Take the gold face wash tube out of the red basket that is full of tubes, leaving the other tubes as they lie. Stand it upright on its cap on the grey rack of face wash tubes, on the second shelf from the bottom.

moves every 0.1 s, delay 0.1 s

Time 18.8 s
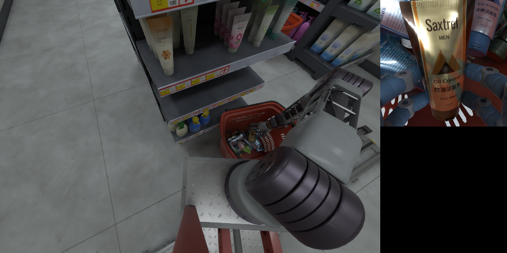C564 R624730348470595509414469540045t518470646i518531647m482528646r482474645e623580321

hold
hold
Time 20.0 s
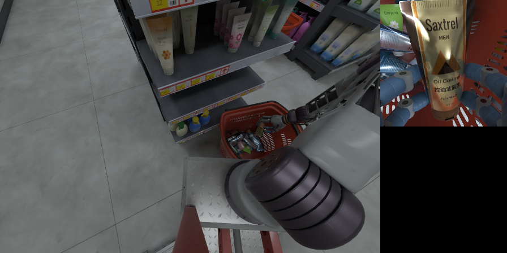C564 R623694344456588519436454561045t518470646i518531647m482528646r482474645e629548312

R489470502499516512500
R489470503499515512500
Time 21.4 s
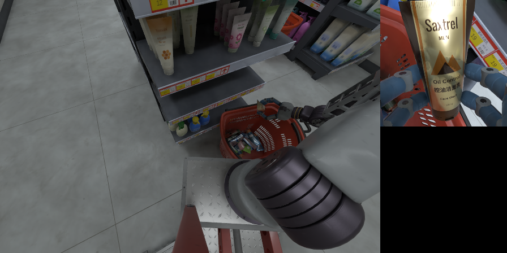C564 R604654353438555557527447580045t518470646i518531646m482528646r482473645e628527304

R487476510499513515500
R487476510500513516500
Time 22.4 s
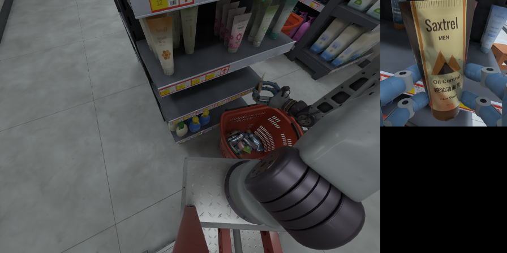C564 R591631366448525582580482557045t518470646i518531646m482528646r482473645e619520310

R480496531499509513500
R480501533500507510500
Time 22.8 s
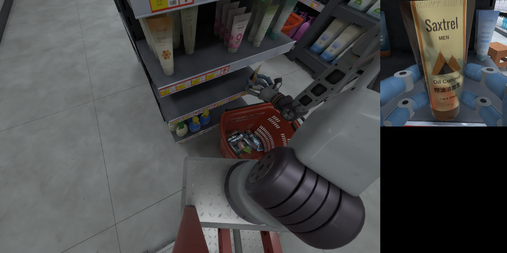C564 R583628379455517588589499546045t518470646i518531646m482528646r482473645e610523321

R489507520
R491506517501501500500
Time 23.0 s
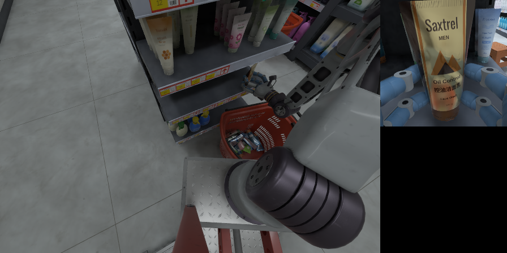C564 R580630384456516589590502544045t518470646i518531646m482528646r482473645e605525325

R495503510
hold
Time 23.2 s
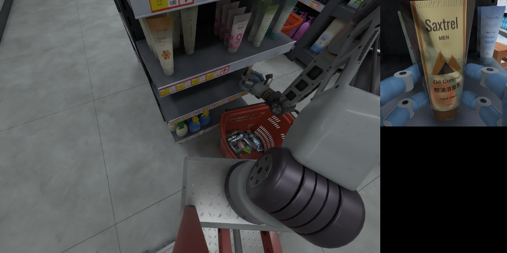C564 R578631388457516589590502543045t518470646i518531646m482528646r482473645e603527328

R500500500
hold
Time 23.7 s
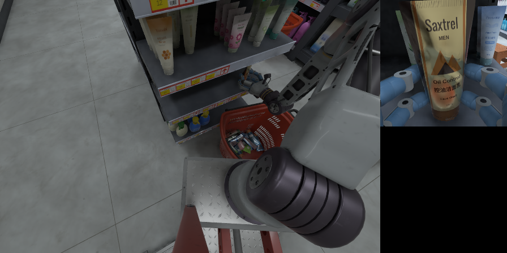C564 R577631389457516589590502543045t518470646i518531646m482528646r482473645e602527328

R500505501
R500506501499500499500
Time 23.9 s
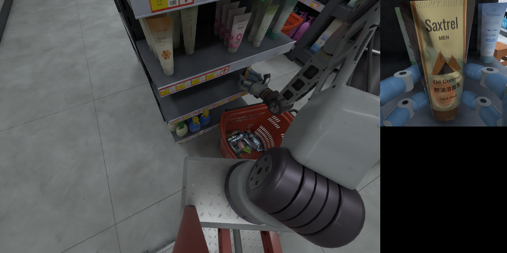C564 R577633389457517589590502543045t518470646i518531646m482528646r482473645e602527328

R500506501499500499500
R500505500
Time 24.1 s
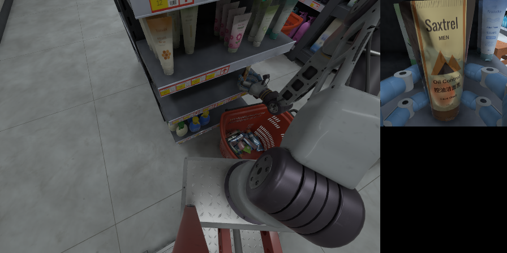C564 R577634389457518589590501543045t518470646i518531646m482528646r482473645e602528329

R500506500r500513497
R500506500
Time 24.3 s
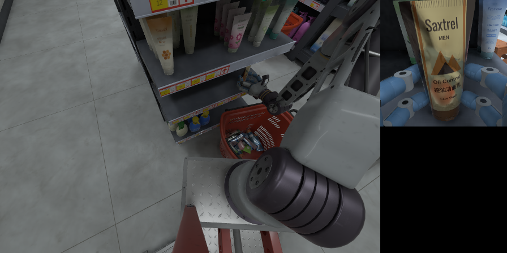C564 R577635389457518589590501543045t518470646i518531646m482528646r482473645e602529329

R500506500
R500506500
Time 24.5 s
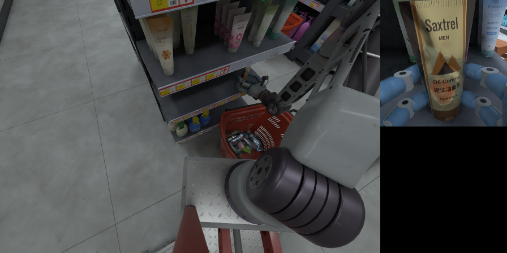C564 R577636389457518589590501543045t518470646i518531646m482528646r482473646e602530329

R500500500
hold
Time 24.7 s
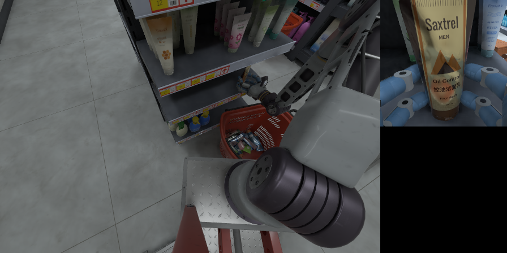C564 R577637389457518589590501543045t519470646i518531646m482527646r482473646e603531330

hold
hold
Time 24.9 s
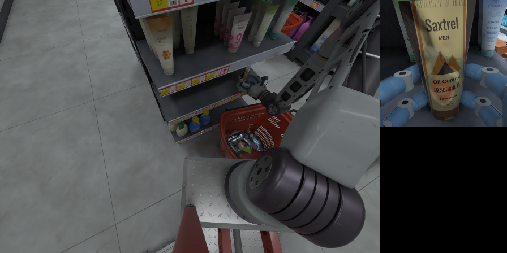C564 R577637389457518589590501543045t519470646i518531646m482527646r482473646e602530330

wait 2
Ri500480494m500485495
Rt500506498i500490498m500493498r500506499
Rt500499500i500500501m500500501r500500501
Ri500501500m500501500r500499500
hold
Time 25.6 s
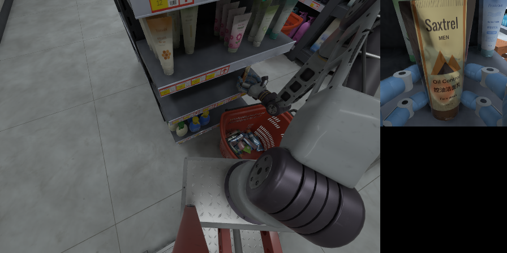C564 R577637389457518589590501543047t519469646i518532646m482528646r482472646e602530330

Rt500499500i500500499m500500499r500499499
Ri500501500m500501500r500499500
Rt500495500i500505500m500506500r500494500
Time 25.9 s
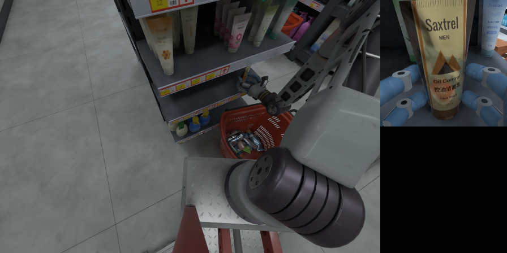C564 R577637389457518589590501543050t519467646i518533646m482529646r482471646e602530330

Rt500495500m500507500r500492500
Rt500496500m500506500r500493500
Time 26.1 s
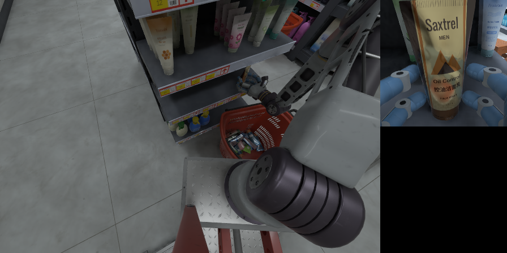C564 R577637389457518589590501543054t519465646i518535646m482532646r482469646e602530330

Rt500501500i500500501m500502500r500497500
R502500495t500498500i500502500m500504500r500496500
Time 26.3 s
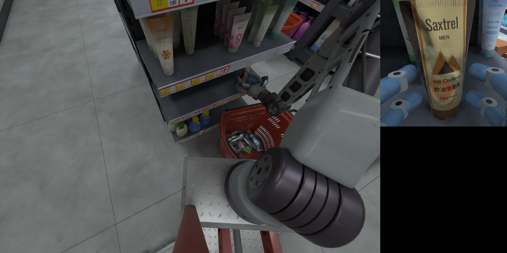C564 R577637389457518589590501543059t519463646i518537646m482535646r482464646e602531330

R506500489t500494500i500506500m500507500r500493500
R510498481t500490500i500509500m500510501r500490501
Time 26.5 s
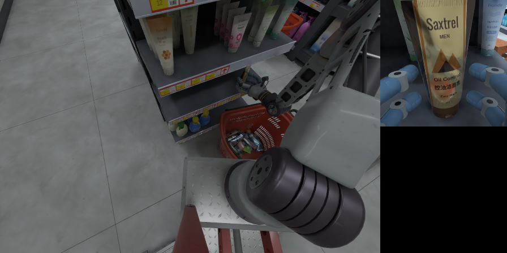C564 R578637388457518589590501543059t519463646i518538647m482537646r482463646e603531329

R512497474t500489500i500511500m500512501r500488501
R515495467t500489500i500512500m500512500r500488500
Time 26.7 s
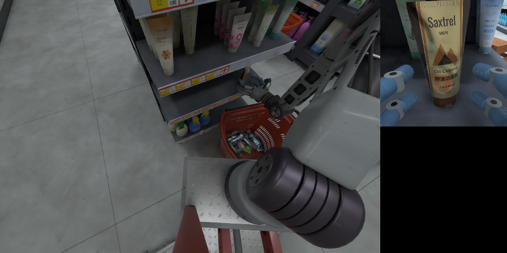C564 R580636384458518589590501543071t519456646i518543647m482543647r482457646e606530327

R518492463t500489500i500512500m500512500r500488500
R518489462t500491500i500510500m500510500r500491500
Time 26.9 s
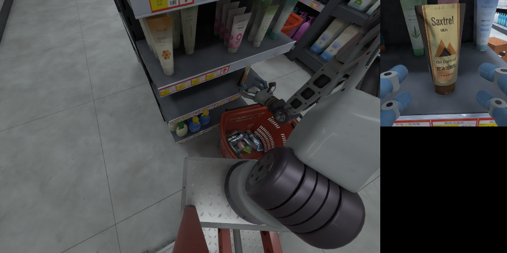C564 R583635376458519589590501543085t519450647i518550647m482550647r482450647e611529323

R517488463t500494500i500506500r500494500
R514489469
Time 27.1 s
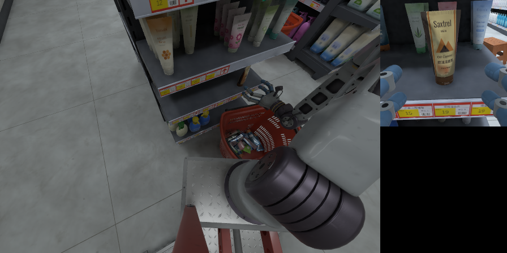C564 R587633368458518589590501543097t519444647i518557647m482556647r482444647e616527317

R511490477
R507493486
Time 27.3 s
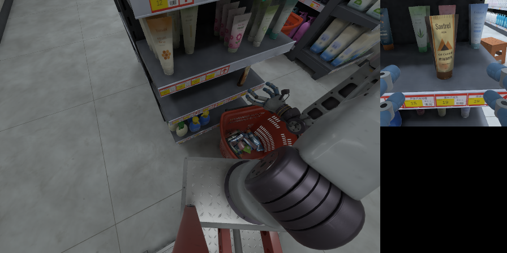C564 R590630362458518589590501543100t519442647i518558647m482558647r482443647e621525311

hold
hold
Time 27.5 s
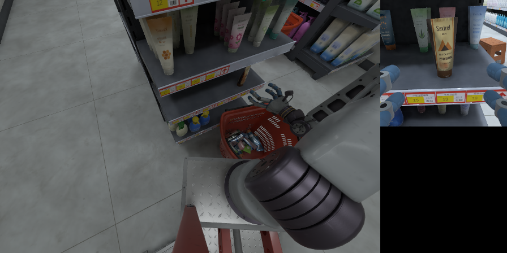C564 R591629360458518589590501543100t519442647i518558647m482558647r482442647e623523308

hold
hold
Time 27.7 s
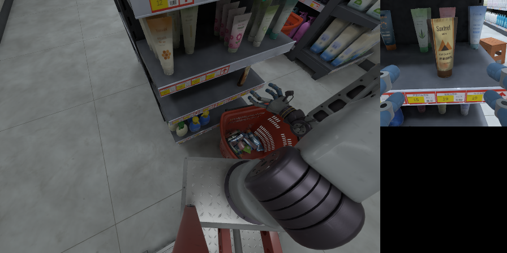C564 R591629360457518589590501543100t519442647i518558647m482558647r482442647e623523307

hold
hold
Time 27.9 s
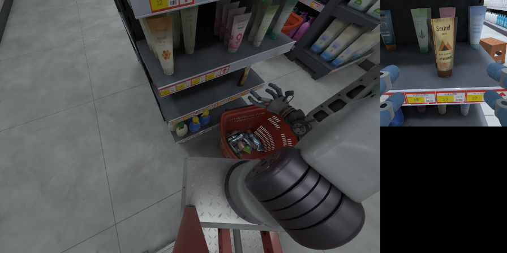C564 R591629360457518589590501543100t519442647i518558647m482558647r482442647e623523307

hold
hold
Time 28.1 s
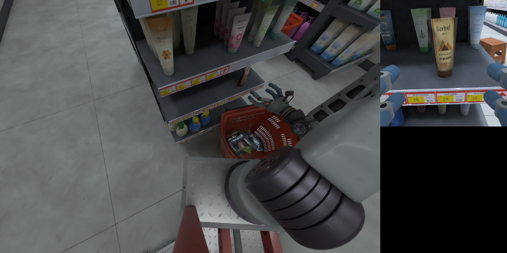C564 R591629360457518589590501543100t519442647i518558647m482558647r482442647e623523307

hold
hold
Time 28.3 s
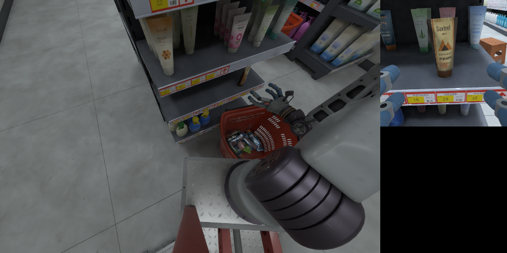C564 R591629360457518589590501543100t519442647i518558647m482558647r482442647e623523307

done
